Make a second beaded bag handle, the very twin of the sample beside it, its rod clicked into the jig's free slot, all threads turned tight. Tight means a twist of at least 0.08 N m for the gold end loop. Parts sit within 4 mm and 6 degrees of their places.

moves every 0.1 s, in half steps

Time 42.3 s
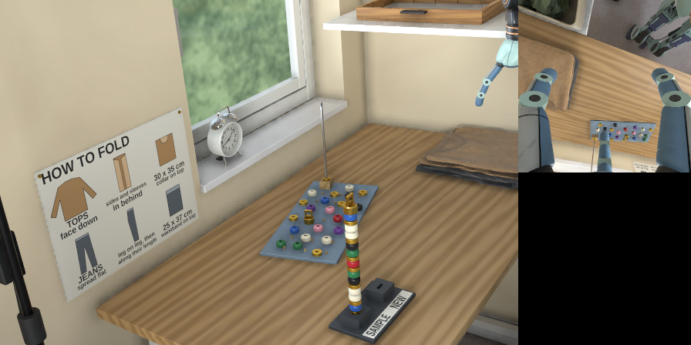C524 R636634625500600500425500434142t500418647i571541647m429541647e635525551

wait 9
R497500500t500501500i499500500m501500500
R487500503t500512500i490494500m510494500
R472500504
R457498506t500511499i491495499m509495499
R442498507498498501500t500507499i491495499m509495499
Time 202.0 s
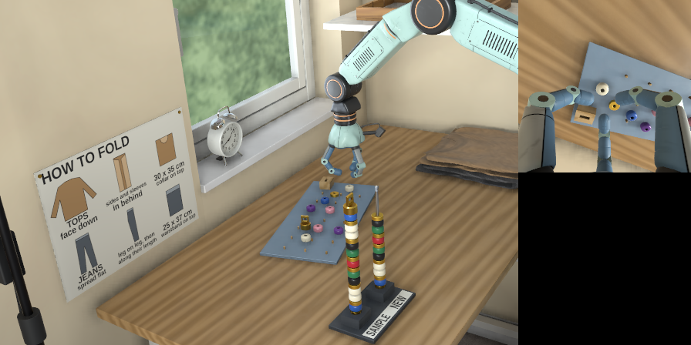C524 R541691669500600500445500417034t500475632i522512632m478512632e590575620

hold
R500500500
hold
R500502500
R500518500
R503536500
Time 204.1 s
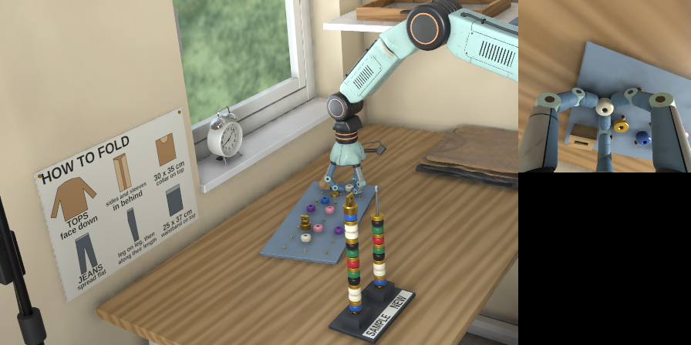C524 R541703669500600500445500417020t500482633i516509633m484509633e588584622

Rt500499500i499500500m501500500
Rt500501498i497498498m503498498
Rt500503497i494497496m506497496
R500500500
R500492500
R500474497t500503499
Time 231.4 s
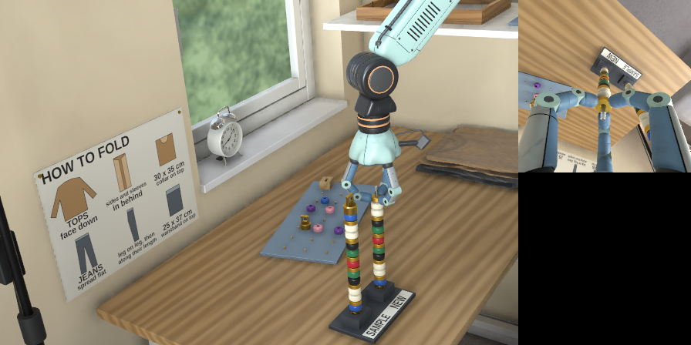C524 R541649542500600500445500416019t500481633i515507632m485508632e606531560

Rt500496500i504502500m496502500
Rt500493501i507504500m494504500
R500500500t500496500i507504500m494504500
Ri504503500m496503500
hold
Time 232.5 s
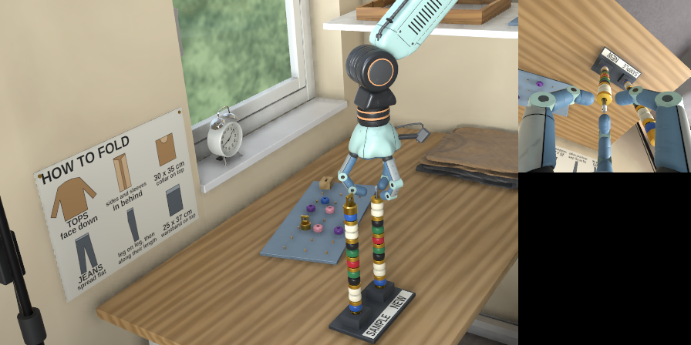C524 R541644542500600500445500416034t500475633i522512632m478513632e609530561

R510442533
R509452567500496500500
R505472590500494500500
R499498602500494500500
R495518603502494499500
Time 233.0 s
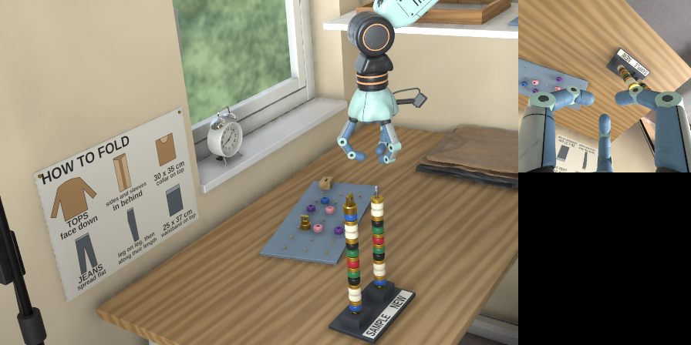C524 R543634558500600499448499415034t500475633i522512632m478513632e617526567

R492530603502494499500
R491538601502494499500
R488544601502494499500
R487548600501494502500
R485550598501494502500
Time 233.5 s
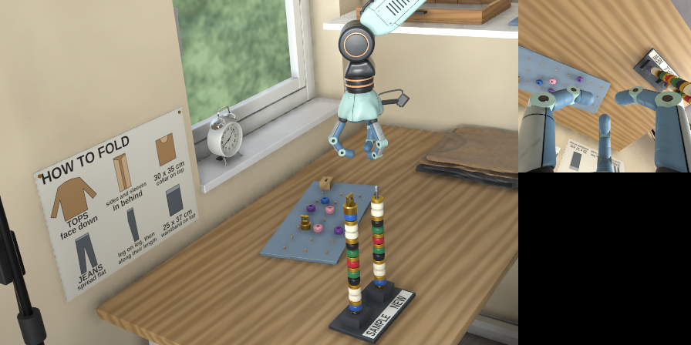C524 R541643586501600499453499412034t500475633i522512632m478513632e610531576

R486552595503494500500
R485554594503494500500
R483556592501494502500
R483558592501494502500
R481560592503494500500
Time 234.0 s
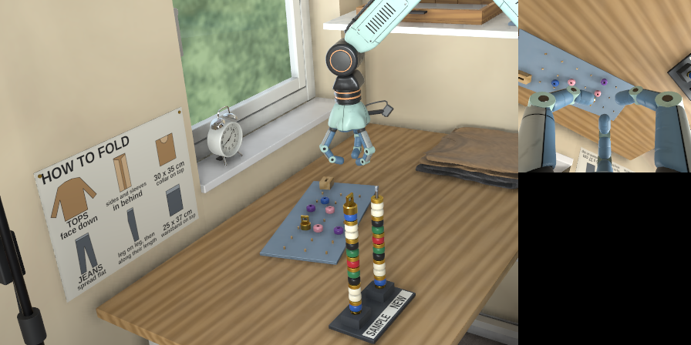C524 R537659615500600499458499409034t500475633i522512632m478513632e599541588

R479562590503494500500
R478564589501494502500
R477564587501494502500
R474566584501494502500
R470570582501494502500
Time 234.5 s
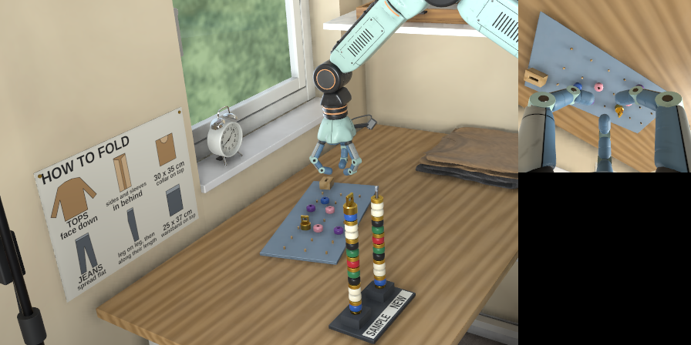C524 R531676639500600499463499407034t500475633i522512632m478513632e589559603

R470568572503494500500
R470562559503494500500
R471548541
R472538522
R477526510
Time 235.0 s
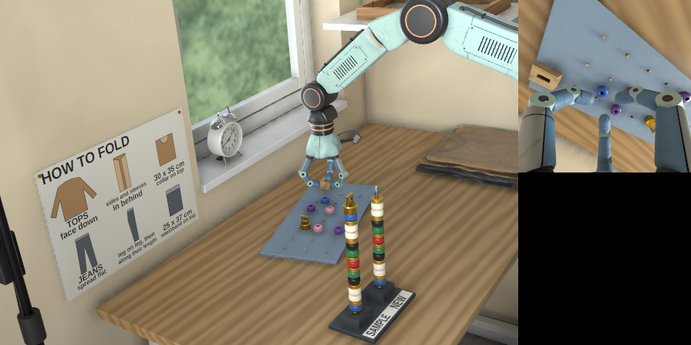C524 R524690653501600500467500406034t500475633i522512632m478513632e582578612

R490512503
hold
hold
R497520500
R494538502
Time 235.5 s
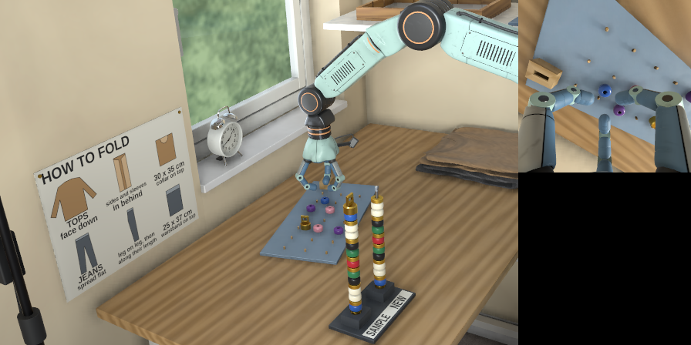C524 R523693654500600500467500406034t500475633i522512632m478513632e581581612

R494544502
R498538501
R500528500
R502522499
R500514500
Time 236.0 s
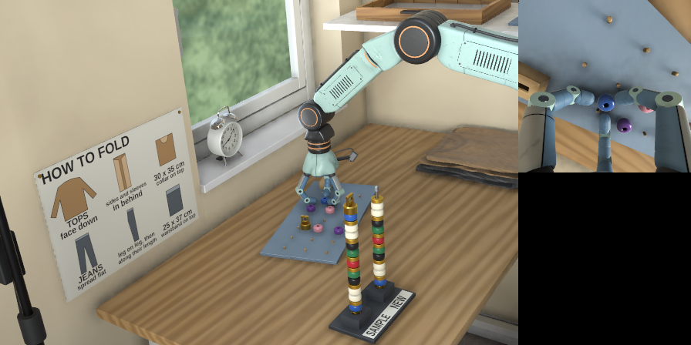C524 R522703654500600500467500406034t500475633i522512632m478513632e579588613

R500510500
hold
Rm500500501
hold
Ri500501501
Rt500505501i496498501m504498501
Rt500505500
hold
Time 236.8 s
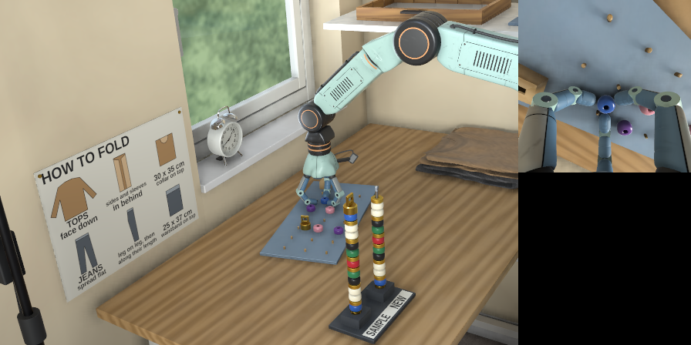C524 R522703654500600500467500406030t500478633i520511633m480512633e579589613

Rt500504500i495498500m504497500
Ri495498500m504497500
Rt500501500i495498500m504497500
Rt500497500i500500499m504498500
Rt500497500i501500500m505498500
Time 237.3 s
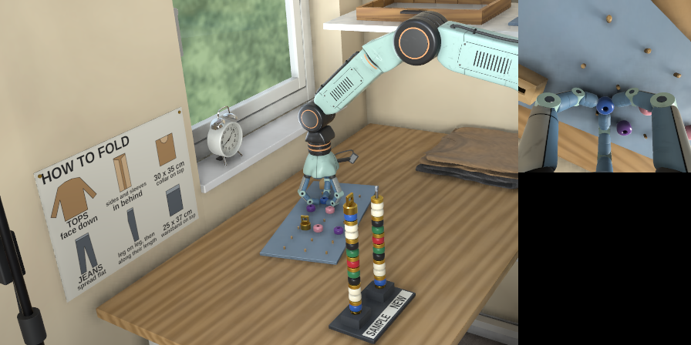C524 R522703654500600500467500406022t500481633i517510633m485508633e579589613

Rm505498500
hold
Rm504497500
Rt500501499i499500499m501499499
Rt500504499i496498498m503498498
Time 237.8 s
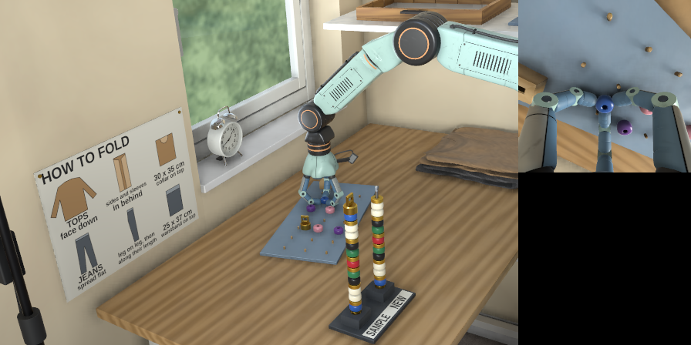C524 R522703654500600500467500406021t500479632i519510632m488507633e579589613

Rt500505498i494497497m505497496
hold
R500496500
R502486499
R501466494m504499498
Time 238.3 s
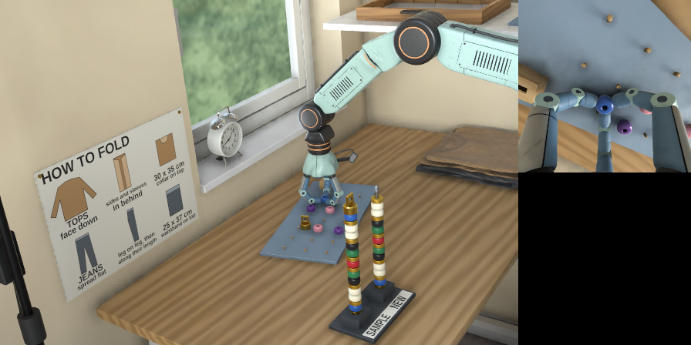C524 R522703654500600500467500406018t500481632i517510632m489506631e579588613

R502446486t500502500i497498499m503499499
R505430468500502500500
R510422451t500502499
R513420436500504500500i496497498
R513420426499506498500t500503498m504498497
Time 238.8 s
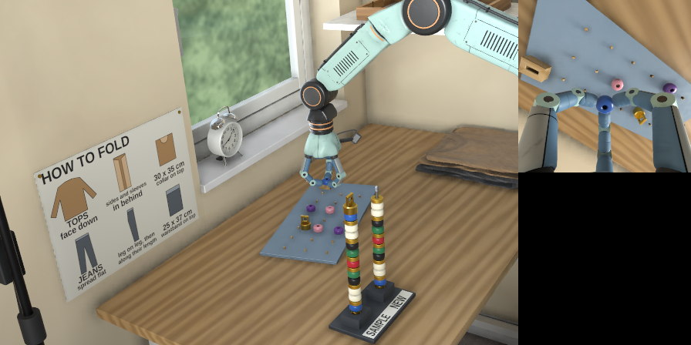C524 R524684644499600501465500406019t500481632i517510632m488506632e583569606

R514426420499506498500i495497497m505498497
R516430416499506498500
R518432412499506498500
R518436412499508498500
R516440411497508500500
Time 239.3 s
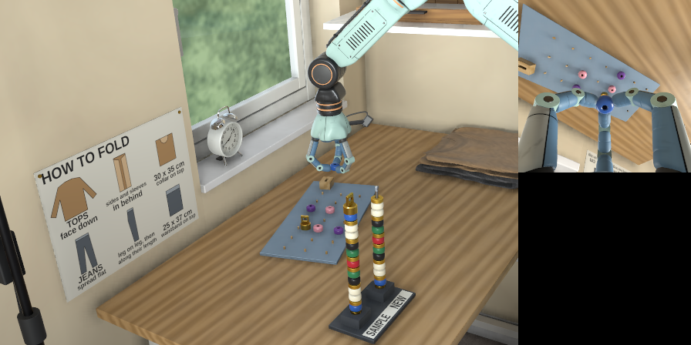C524 R528665621500600501459501409018t500481632i517510632m489506632e591549592

R516442411497506500500
R517444408499506498500
R515446406499506498500
R517448405499506498500
R517450405499506498500
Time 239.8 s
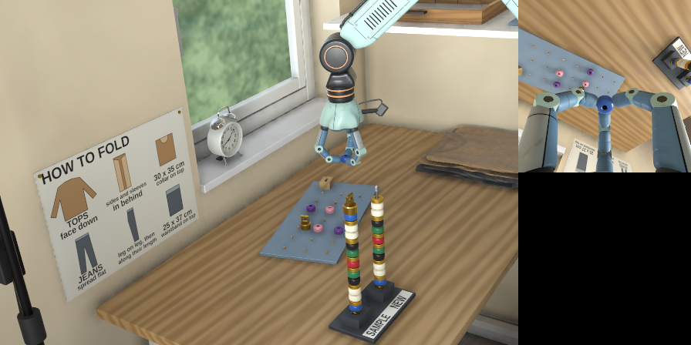C524 R532650596499600501454500411018t500481632i517510632m489506632e602536579

R517452402499506498500
R517454402499506498500
R517458402499506498500
R518460400497506500500
R516464398497508500500
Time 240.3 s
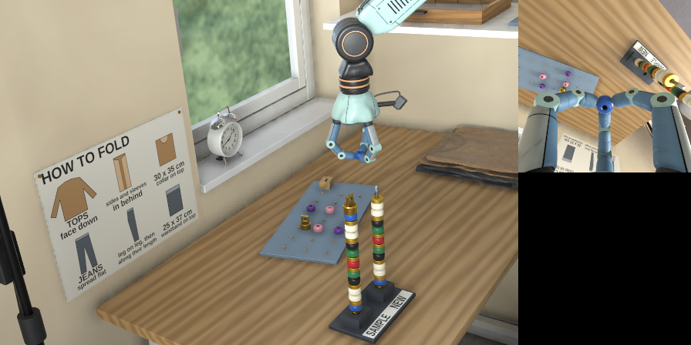C524 R536637569499600501449500414018t500481632i517510632m489506632e611529569

R518470400499506498500
R515478406499504498500
R514484420497504500500
R510492439t500503498m504499498
R508496455
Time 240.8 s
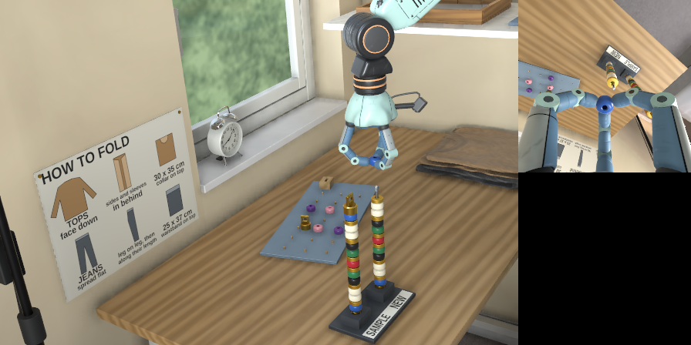C524 R540632545500600500445500417018t500481632i517510632m489506632e615527563

R504500476
R501500492t500502499i496498498m503500499
hold
hold
R497524502
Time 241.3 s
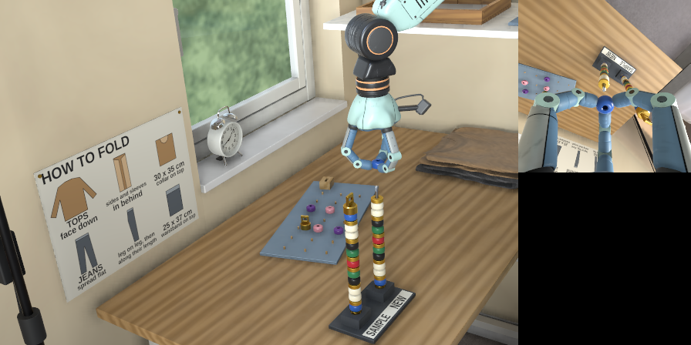C524 R541631542500600500445500416019t500481632i517510632m489507632e615527562

R492546503
R494542502
R497526500
R500518500i496497497
R501514502m504499498
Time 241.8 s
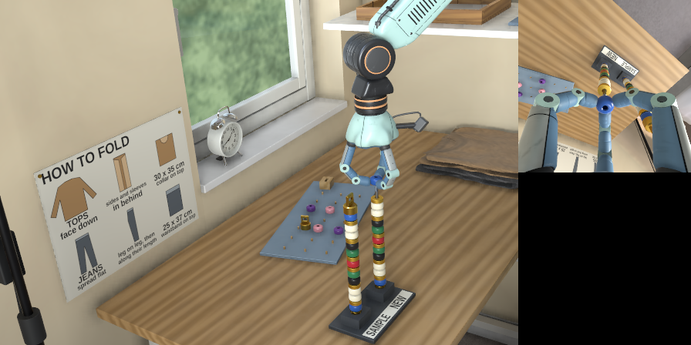C524 R540640542500600499445500416019t500481632i517510632m489507632e610529561

R501514502
R500516500
R499520498
R500520500
R500516500i495497498
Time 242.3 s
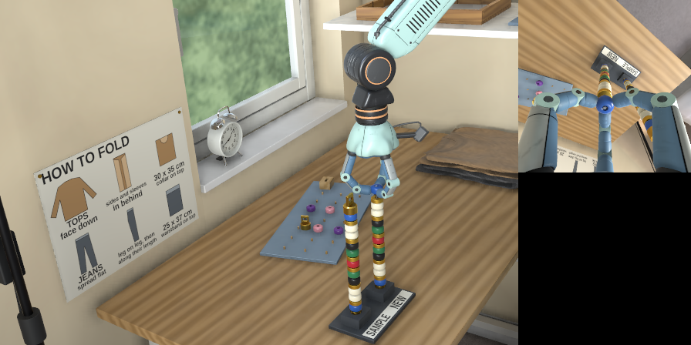C524 R540645543500600500445500416019t500481632i517510632m489507632e608531560

R500512500
Ri495497497
Rt500503498m505499497
hold
hold
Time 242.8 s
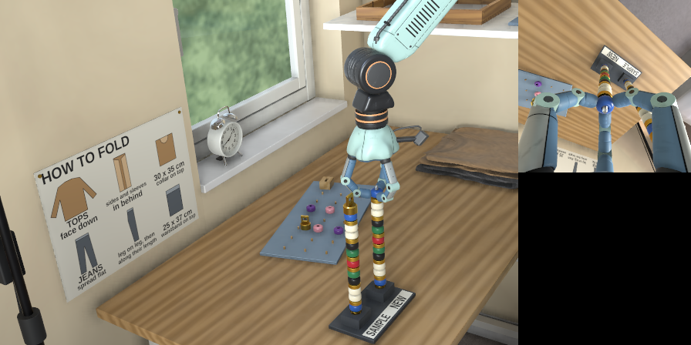C524 R540647543500600499445499416018t500481632i517510632m489507632e607531560

R502500499t500501500i497498499m502499499
R503502498t500500501i499500500m500500501
R504500499t500498500i502501500m498501500
R506498498502500499500t500496500i504502500m497502500
R504486499t500492501i507503500m490506500
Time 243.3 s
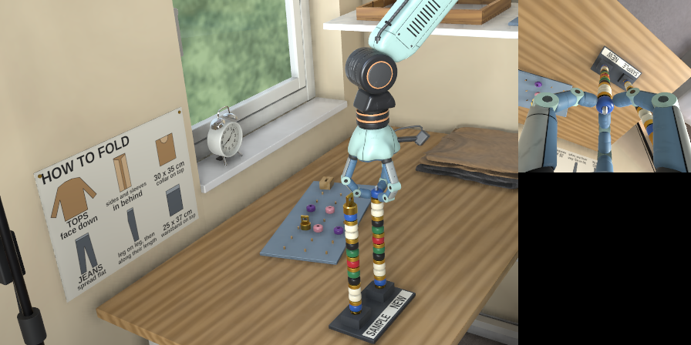C524 R540647542500600500445500416022t500480632i518511632m487508633e607531560

R500470500t500493500i505502500m489506499
R498452507t500497500i502501500
R492442519500502500500m497502500
R479454547500508500500
R465476576500514500500
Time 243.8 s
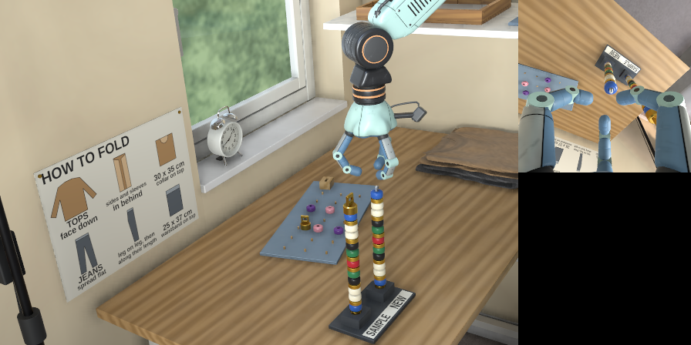C524 R539635547500600500443500418037t500474632i523513632m477514632e612528563

R459504591500518500500m501499500
R461528592500520500500
R461544589500520500500
R463552585503520500500
R464558584503520500500
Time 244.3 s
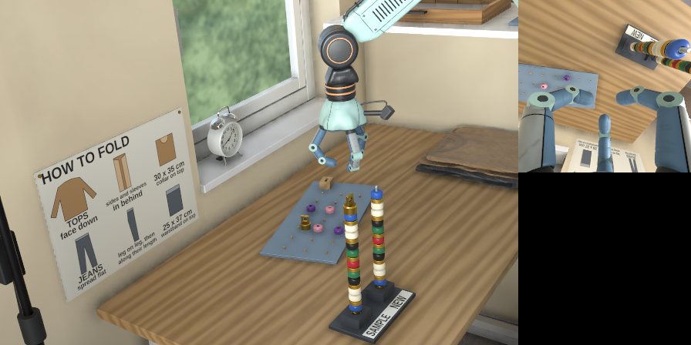C524 R528642572501600499429500430036t500474632i523513632m477513632e602534570

R465560581501518502500
R463564580501518502500
R465566578501520502500
R467570577501520502500
R467570574501520502500
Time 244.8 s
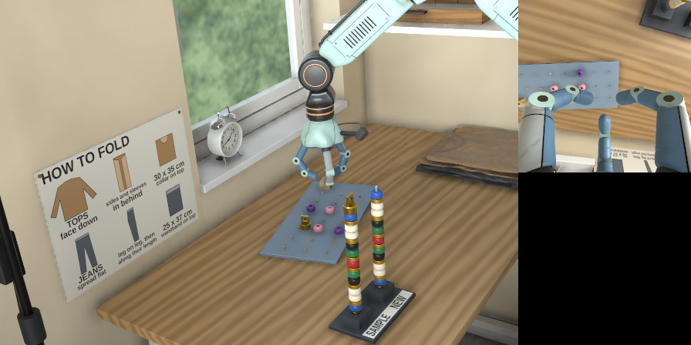C524 R519660594501600499418500443036t500474632i523513632m477513632e589547580

R467572574501520502500
R467572572501520502500
R469576570501520502500
R469576568501518502500
R475570558501516502500
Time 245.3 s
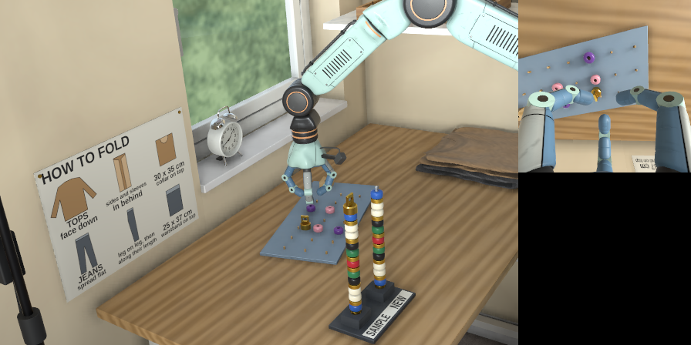C524 R512678612501600499409500458036t500474632i523513632m477513632e578566591

R479562545501512502500
R485550530
R492538519501502502500
R496520508
hold
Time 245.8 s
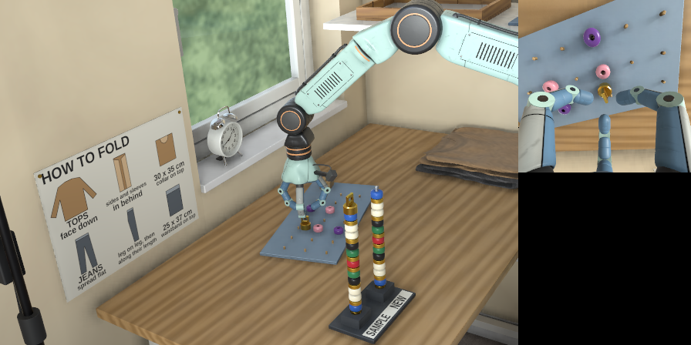C524 R508692621500600499406500465036t500474632i523513632m477513632e573578596

R499500498
hold
hold
hold
R499518498
R499538498
